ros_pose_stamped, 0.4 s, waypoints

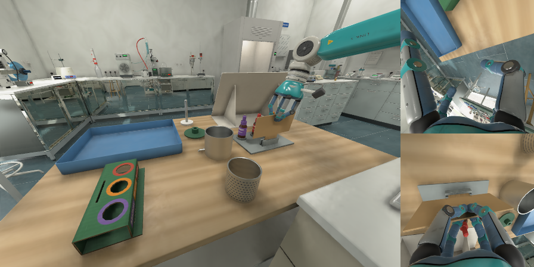R 468 -483 124, 4 25 -97, 76 62 19, 4, tips 0 -7 123, 7 0 124, 0 10 123, -11 0 123. L 430 271 195, 61 -12 -78, -78 -21 -58, 66, tips 0 40 120, 96 0 109, 0 -40 120, -95 0 110. Base. Head -24 27. Camera 160 -37 294, 81 -36 -45, -41 -91 0
right_pose: {position: {x: 0.4681, y: -0.4835, z: 0.1235}, orientation: {x: -0.416, y: -0.900, z: -0.125, w: 0.037}}
right_gripper: {position: 0.0036}
right_thumb: {thumb_x: 0.0000, thumb_y: -0.0070, thumb_z: 0.1231}
right_index: {index_x: 0.0070, index_y: 0.0000, index_z: 0.1239}
right_middle: {middle_x: 0.0000, middle_y: 0.0100, middle_z: 0.1230}
right_ring: {ring_x: -0.0105, ring_y: 0.0000, ring_z: 0.1226}
left_pose: {position: {x: 0.4303, y: 0.2715, z: 0.1954}, orientation: {x: -0.722, y: 0.607, z: -0.290, w: 0.161}}
left_gripper: {position: 0.0664}
left_thumb: {thumb_x: 0.0000, thumb_y: 0.0396, thumb_z: 0.1199}
left_index: {index_x: 0.0960, index_y: 0.0000, index_z: 0.1087}
left_middle: {middle_x: 0.0000, middle_y: -0.0403, middle_z: 0.1201}
left_ring: {ring_x: -0.0952, ring_y: 0.0000, ring_z: 0.1095}
base: {forward: 0.0000, left: 0.0000, turn_left: 0.000}
head: {pan: -0.420, tilt: 0.471}

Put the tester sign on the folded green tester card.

right_pose: {position: {x: 0.4691, y: -0.4833, z: 0.1299}, orientation: {x: -0.416, y: -0.900, z: -0.125, w: 0.037}}
right_gripper: {position: 0.0000}
right_thumb: {thumb_x: 0.0000, thumb_y: 0.0155, thumb_z: 0.1074}
right_index: {index_x: -0.0227, index_y: 0.0000, index_z: 0.0984}
right_middle: {middle_x: 0.0000, middle_y: -0.0197, middle_z: 0.0997}
right_ring: {ring_x: 0.0183, ring_y: 0.0000, ring_z: 0.1012}
left_gripper: {position: 0.0663}
left_thumb: {thumb_x: 0.0000, thumb_y: 0.0390, thumb_z: 0.1195}
left_index: {index_x: 0.0959, index_y: 0.0000, index_z: 0.1088}
left_middle: {middle_x: 0.0000, middle_y: -0.0404, middle_z: 0.1204}
left_ring: {ring_x: -0.0971, ring_y: 0.0000, ring_z: 0.1074}
base: {forward: 0.0001, left: 0.0000, turn_left: 0.000}
